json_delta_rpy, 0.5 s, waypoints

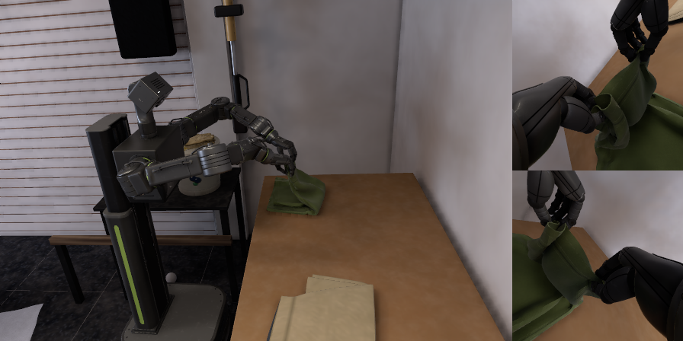R 558 100 179, 25 11 -96, 89 36 27, 0, tips 13 41 100, 16 50 106, 3 48 104, -11 44 103, -24 45 92. L 558 219 179, 26 -10 -96, -89 35 -28, 0, tips 14 -40 101, 18 -51 106, 3 -48 105, -11 -44 102, -24 -45 92. Base. Camera 697 -1320 888, -17 89 -43, 99 15 -8

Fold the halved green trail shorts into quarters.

{"right": {"position": {"x": -54.9, "y": 1.0, "z": -33.6}, "rotation": {"roll": 1.1, "pitch": -3.5, "yaw": -1.1}, "grip": 0.01, "thumb": {"thumb_x": 2.9, "thumb_y": 14.9, "thumb_z": -8.0}, "index": {"index_x": 0.0, "index_y": -16.0, "index_z": -6.3}, "middle": {"middle_x": 0.5, "middle_y": -5.2, "middle_z": -2.3}, "ring": {"ring_x": 1.0, "ring_y": -1.0, "ring_z": 0.0}, "little": {"little_x": 0.1, "little_y": 0.0, "little_z": 0.0}}, "left": {"position": {"x": -54.9, "y": 1.8, "z": -34.9}, "rotation": {"roll": -1.5, "pitch": -3.5, "yaw": 0.8}, "thumb": {"thumb_x": 0.9, "thumb_y": -15.0, "thumb_z": -8.1}, "index": {"index_x": -1.3, "index_y": 15.2, "index_z": -6.0}, "middle": {"middle_x": 0.1, "middle_y": 5.9, "middle_z": -3.0}, "little": {"little_x": 0.1, "little_y": 0.0, "little_z": 0.0}}, "base": {"forward": -0.2, "left": 0.0, "turn_left": 0.0}}
